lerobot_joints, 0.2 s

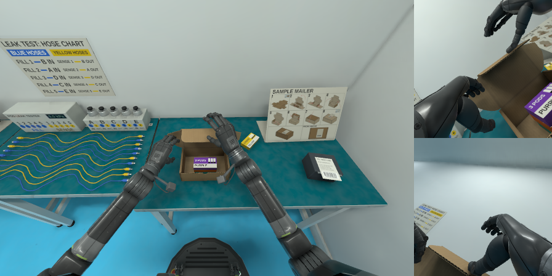R joints 9 12 -26 102 -23 13 41, 503 -4 267, 78 59 -22, 17 13 98, 77, tips 17 -3 123, 21 88 126, 4 88 125, -13 89 121, -27 89 109. L joints 0 29 -24 114 -14 -22 40, 486 144 146, 68 -22 -70, -66 22 -72, 68, tips 15 -5 125, 21 -88 126, 4 -89 126, -13 -89 122, -27 -91 109. Torso joints 336. Base. Head 0 47. Camera 76 1 677, 67 0 -74, 0 -100 0
{"right_j1.pos": 9.3, "right_j2.pos": 12.0, "right_j3.pos": -25.8, "right_j4.pos": 102.4, "right_j5.pos": -23.3, "right_j6.pos": 13.0, "right_j7.pos": 41.1, "right_grip.pos": 80, "right_thumb_x.pos": 17.3, "right_thumb_y.pos": -3.4, "right_thumb_z.pos": 123.5, "right_index_x.pos": 21.2, "right_index_y.pos": 87.9, "right_index_z.pos": 125.5, "right_middle_x.pos": 3.6, "right_middle_y.pos": 88.3, "right_middle_z.pos": 125.1, "right_ring_x.pos": -12.7, "right_ring_y.pos": 89.0, "right_ring_z.pos": 121.5, "right_little_x.pos": -27.2, "right_little_y.pos": 89.5, "right_little_z.pos": 109.1, "left_j1.pos": 0.2, "left_j2.pos": 29.1, "left_j3.pos": -24.2, "left_j4.pos": 113.7, "left_j5.pos": -14.2, "left_j6.pos": -21.6, "left_j7.pos": 40.2, "left_grip.pos": 71, "left_thumb_x.pos": 14.8, "left_thumb_y.pos": -5.5, "left_thumb_z.pos": 124.5, "left_index_x.pos": 21.2, "left_index_y.pos": -88.3, "left_index_z.pos": 125.7, "left_middle_x.pos": 3.6, "left_middle_y.pos": -88.9, "left_middle_z.pos": 125.5, "left_ring_x.pos": -12.6, "left_ring_y.pos": -89.3, "left_ring_z.pos": 121.7, "left_little_x.pos": -27.5, "left_little_y.pos": -90.5, "left_little_z.pos": 108.8, "t1.pos": 336.1, "forward.pos": 0.0, "left.pos": 0.0, "turn_left.pos": 0.0, "pan.pos": 0.0, "tilt.pos": 47.0}

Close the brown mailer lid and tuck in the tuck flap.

{"right_j1.pos": 8.9, "right_j2.pos": 13.2, "right_j3.pos": -27.2, "right_j4.pos": 101.9, "right_j5.pos": -23.5, "right_j6.pos": 11.3, "right_j7.pos": 41.3, "right_grip.pos": 83, "right_thumb_x.pos": 15.3, "right_thumb_y.pos": -6.4, "right_thumb_z.pos": 122.5, "right_index_x.pos": 21.2, "right_index_y.pos": 88.1, "right_index_z.pos": 125.5, "right_middle_x.pos": 3.7, "right_middle_y.pos": 87.9, "right_middle_z.pos": 125.1, "right_ring_x.pos": -12.7, "right_ring_y.pos": 88.3, "right_ring_z.pos": 121.4, "right_little_x.pos": -27.3, "right_little_y.pos": 90.0, "right_little_z.pos": 109.2, "left_j1.pos": -4.1, "left_j2.pos": 31.1, "left_j3.pos": -17.3, "left_j4.pos": 115.2, "left_j5.pos": -14.4, "left_j6.pos": -18.0, "left_j7.pos": 41.7, "left_grip.pos": 71, "left_thumb_x.pos": 14.9, "left_thumb_y.pos": -5.3, "left_thumb_z.pos": 124.5, "left_index_x.pos": 21.2, "left_index_y.pos": -89.1, "left_index_z.pos": 125.7, "left_middle_x.pos": 3.6, "left_middle_y.pos": -88.6, "left_middle_z.pos": 125.5, "left_ring_x.pos": -12.7, "left_ring_y.pos": -89.0, "left_ring_z.pos": 121.7, "left_little_x.pos": -27.6, "left_little_y.pos": -90.9, "left_little_z.pos": 108.8, "t1.pos": 336.1, "forward.pos": 0.0, "left.pos": -0.1, "turn_left.pos": 0.0, "pan.pos": 0.0, "tilt.pos": 47.0}
